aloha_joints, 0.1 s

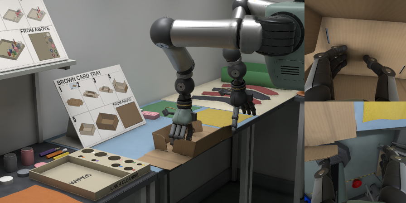R joints 102 24 -131 132 -71 -10 -74, 334 -219 69, -2 -27 -96, -7 -96 27, 126, tips 0 -76 145, 23 74 146, 0 74 147, -23 74 147. L joints 92 10 -122 96 -60 -1 -100, 470 44 21, 0 3 -100, -8 -100 -3, 40, tips 0 29 144, 23 -28 147, 0 -28 146, -23 -28 147. Torso joints 765. Base. Camera -358 1613 646, 51 -82 -25, -85 -52 -1
[1.614, 0.180, -2.123, 1.672, -1.051, -0.011, -1.741, 0.32, 0.000, 0.029, 0.144, 0.023, -0.028, 0.147, 0.000, -0.028, 0.146, -0.023, -0.028, 0.147, 1.788, 0.424, -2.281, 2.302, -1.239, -0.170, -1.283, 1.00, 0.000, -0.076, 0.145, 0.023, 0.074, 0.146, 0.000, 0.074, 0.147, -0.023, 0.074, 0.147, 0.765, 0.000, 0.000, 0.000]

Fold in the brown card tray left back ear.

[1.606, 0.163, -2.131, 1.653, -1.060, -0.009, -1.736, 0.37, 0.000, 0.037, 0.146, 0.023, -0.028, 0.147, 0.000, -0.028, 0.147, -0.023, -0.028, 0.147, 1.720, 0.422, -2.295, 2.253, -1.230, -0.226, -1.312, 1.00, 0.000, -0.076, 0.145, 0.023, 0.074, 0.146, 0.000, 0.074, 0.147, -0.023, 0.074, 0.147, 0.763, 0.000, 0.000, 0.000]
